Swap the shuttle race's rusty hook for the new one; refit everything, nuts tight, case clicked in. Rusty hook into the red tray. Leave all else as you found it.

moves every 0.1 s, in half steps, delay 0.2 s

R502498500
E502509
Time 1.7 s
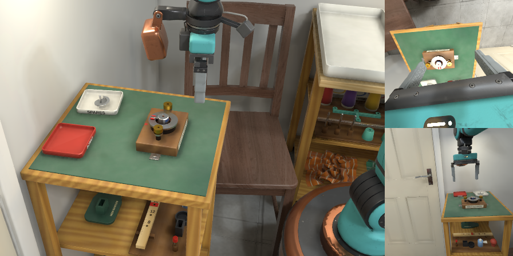C538 R505624444500600500497500400110

E505530
E509550
E510556
E507541
hold
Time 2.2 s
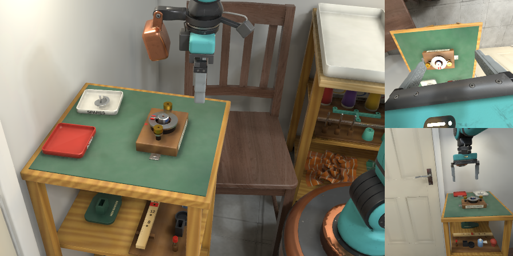C538 R505624443500600500497500400110

hold
hold
hold
hold
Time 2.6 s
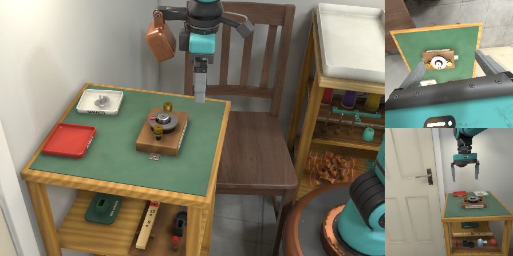C538 R505624443500600500497500400110

hold
R490506510500502500460
R475518521500506500460
R455538535500510500460
R440552546500512500464
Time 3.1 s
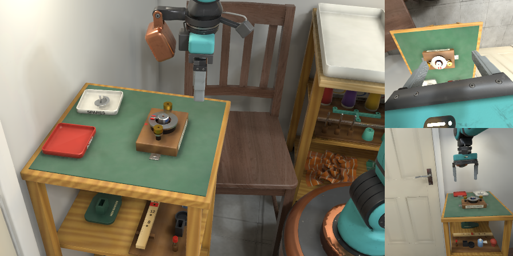C538 R504625445500600500496500400076

R431564554500512500500
R428568556500514502500
R436568550500512502500
R449564544500512502500
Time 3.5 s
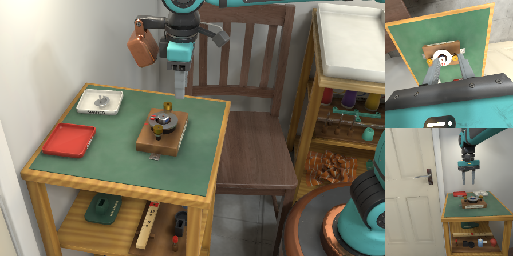C538 R490637455500600500487500401040

R466554529
R480540517
hold
R500506502
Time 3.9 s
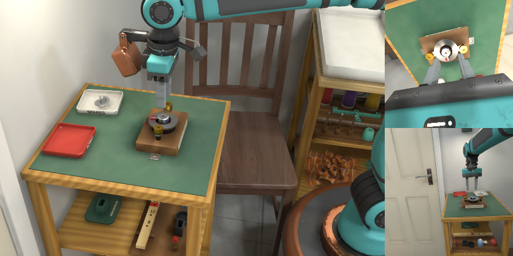C538 R484646459500600500483500401040

hold
R502498500
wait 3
R502496500
hold
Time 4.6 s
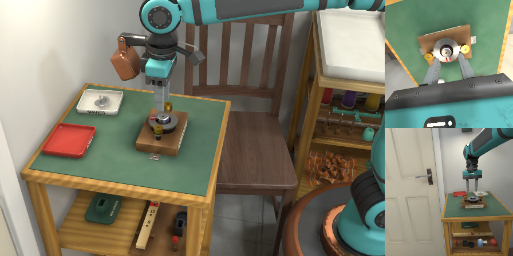C538 R484647460500600500483500401040

R504494499
hold
R502496500
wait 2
R503512508500502500500
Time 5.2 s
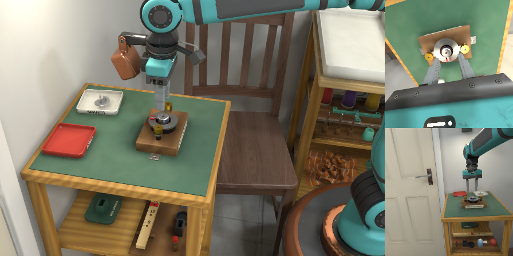C538 R484647460500600500483500401040

R504528513
R504548513
R503558508
R502554502
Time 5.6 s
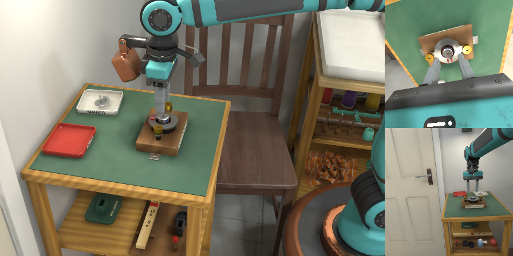C538 R484653461500600500483500402040

R502542500
R502522500
hold
hold
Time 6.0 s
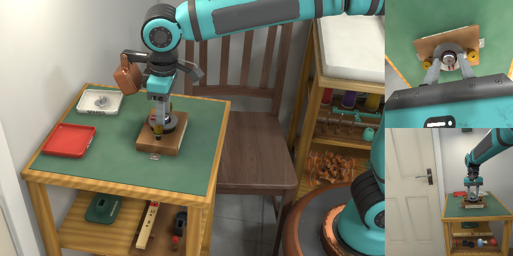C538 R484660461500600500483500402040

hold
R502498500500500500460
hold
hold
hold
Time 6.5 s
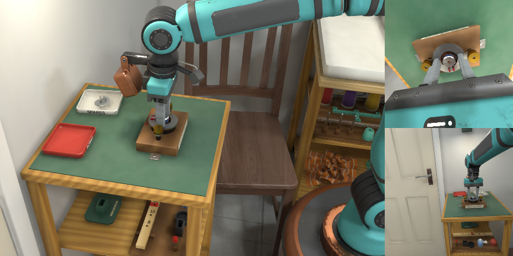C538 R484660461500600500483500402027

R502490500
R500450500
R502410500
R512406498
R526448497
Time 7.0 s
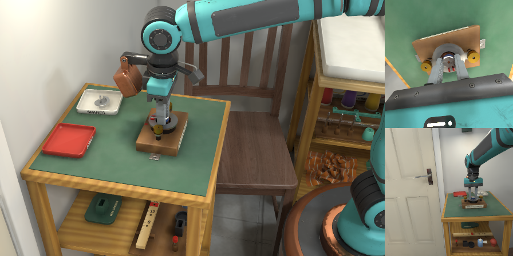C538 R484654461500600500483500402026

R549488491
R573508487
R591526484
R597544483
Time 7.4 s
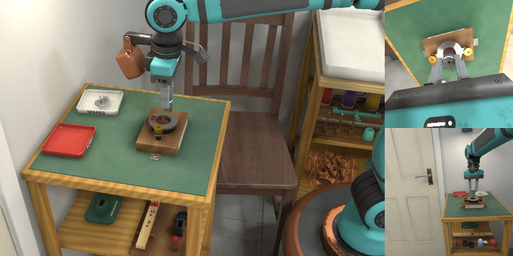C538 R489648460500600500483500402026

R585564485
R567574488
R544574494
R524564498
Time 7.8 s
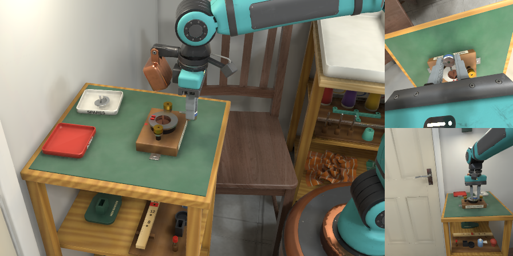C538 R505656458500600500483500402026

R510550498
R504536499
R502518500
hold
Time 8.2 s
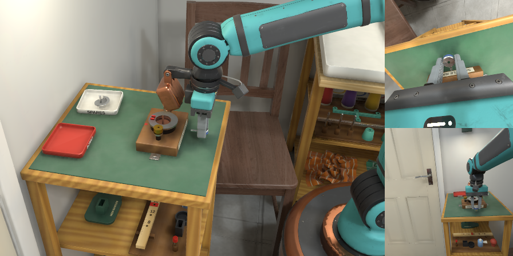C538 R509668457500600500483500402026

hold
R502498500500500500514
hold
hold
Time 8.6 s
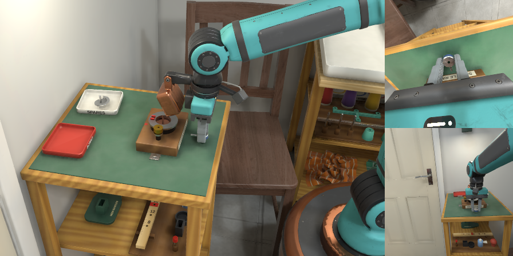C538 R509669457500600500483500402029

hold
R500496502500502500500
R495482505500516500500
R488464510500534500500
R477438519500562500500
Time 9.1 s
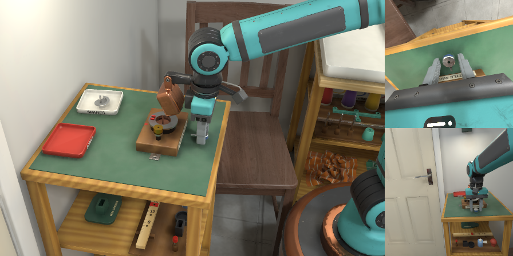C538 R509669457500600500480500402040

R467420525500584500500
R462416529500598500500
R460426531500604500500
R459450531502608499500
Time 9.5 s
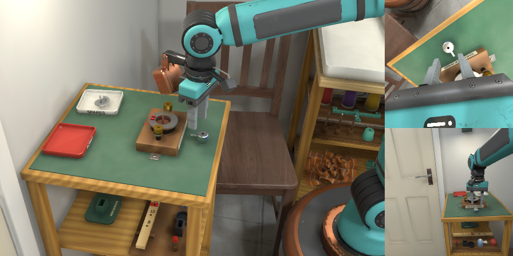C538 R503657461500600500440500420040

R458472532501610499500
R459490532502608501500
R459496532502608501500
R461502531500606500500
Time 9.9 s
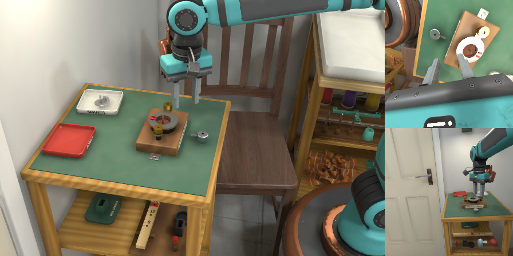C538 R496650467500600500403500474040

R461506530500604500500
R468524524500588500500
R474540520500570500500
R485546512500544500500
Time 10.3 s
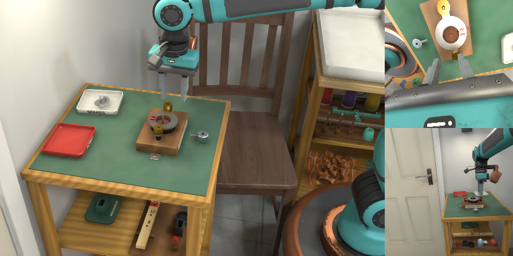C538 R489652472500600500407500536040

R493540508
R499522503501508502500
hold
R502500499
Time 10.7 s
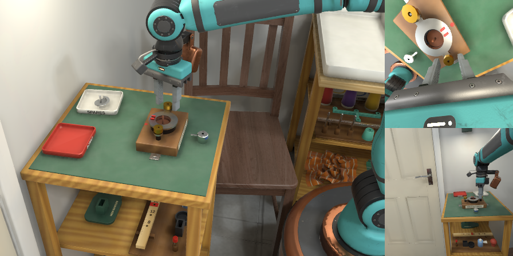C538 R486659474500600500416500554040

hold
hold
R502498499500498500460
hold
hold
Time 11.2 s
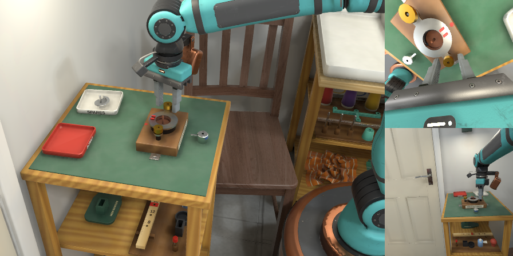C538 R486660474500600500416500554040

hold
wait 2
R500498500500494500500
R500498500500482500500
R500498500500462500500
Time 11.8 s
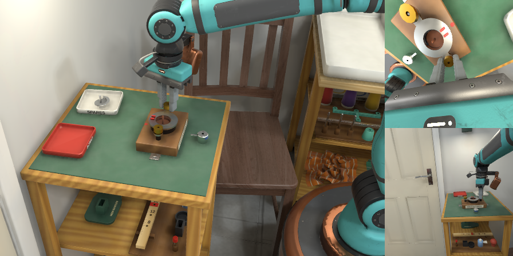C538 R487660474500600500415500553020

R502498499500444500500
R502498499500422500500
R502498499500398500500
R502498499500382500500
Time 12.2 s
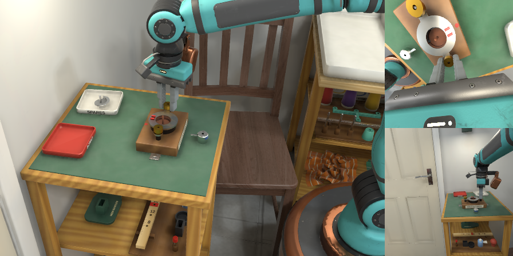C538 R487660474500600500405500532020

R502498500500376500500
R502498500500374500500
R500498500500372500500
R501498498500372500500
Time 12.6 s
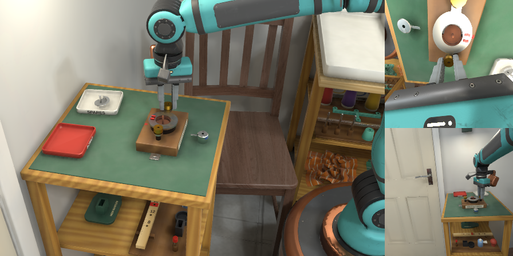C538 R486660474500600500407500463020

R501498498500374500500
R502498499500374500500
R502498499500374500500
R502498499500372500500
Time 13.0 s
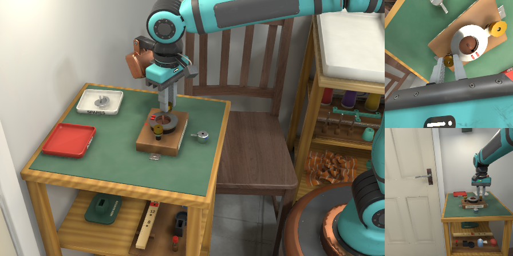C538 R486660474500600500460500409020

R502498500500372500500
R502498500500372500500
R502498501500374500500
R502498501500374500500
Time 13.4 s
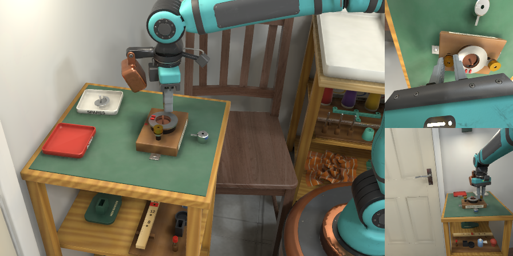C538 R486660474500600500545500410020

R501498498500374500500
R501498499500372500500
R502498499500372500500
R502498499500372500500
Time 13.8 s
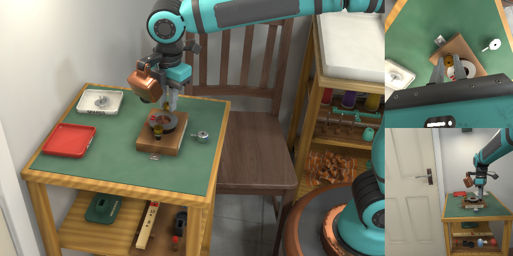C538 R486660474500600500591500458020

R502498500500374500500
R500498500500374500500
R500498500500374500500
R500498500500372500500
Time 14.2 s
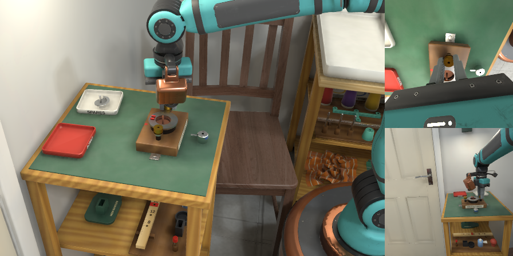C538 R487660474500600500594500534020

R500498500500372500500
R500498500500396500500
R500498500500438500500
hold
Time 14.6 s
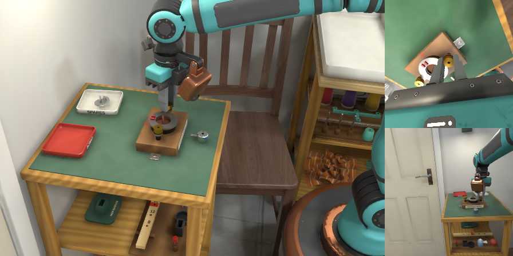C538 R487660474500600500537500593020

R500498500500494500500
hold
hold
hold
